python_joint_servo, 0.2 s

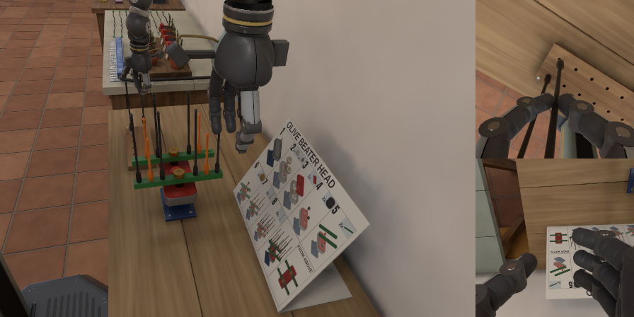R joints 135 52 -135 106 -76 24 46, 504 -355 478, -1 1 -100, 0 100 1, 34, tips 0 -26 145, 23 25 147, 0 26 147, -23 25 147. L joints 87 65 -122 104 -60 -12 -117, 413 418 186, -4 8 -100, 42 -90 -9, 2, tips 0 12 145, 23 -100 131, 0 -8 146, -23 -98 133. Torso joints 930. Base. Camera 356 -762 746, 29 76 -59, 95 -30 8
right.servo_j([2.351, 0.904, -2.348, 1.842, -1.329, 0.411, 0.807])
right.gripper.move(0.034)
right.move_thumb(0.000, -0.026, 0.145)
right.move_index(0.023, 0.025, 0.147)
right.move_middle(0.000, 0.026, 0.147)
right.move_ring(-0.023, 0.025, 0.147)
left.servo_j([1.510, 1.126, -2.134, 1.808, -1.053, -0.208, -2.049])
left.gripper.move(0.002)
left.move_thumb(0.000, 0.012, 0.145)
left.move_index(0.023, -0.100, 0.131)
left.move_middle(0.000, -0.008, 0.146)
left.move_ring(-0.023, -0.098, 0.133)
torso.move(0.930)
base.move(0.000, 0.000, 0.000)

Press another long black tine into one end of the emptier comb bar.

right.servo_j([2.350, 0.903, -2.348, 1.839, -1.328, 0.411, 0.805])
right.move_index(0.023, 0.026, 0.147)
right.move_ring(-0.023, 0.024, 0.147)
left.servo_j([1.565, 1.083, -2.089, 1.838, -1.151, -0.173, -1.970])
left.gripper.move(0.000)
left.move_thumb(0.000, 0.004, 0.142)
left.move_index(0.023, -0.094, 0.136)
left.move_middle(0.000, 0.004, 0.141)
left.move_ring(-0.023, -0.092, 0.138)
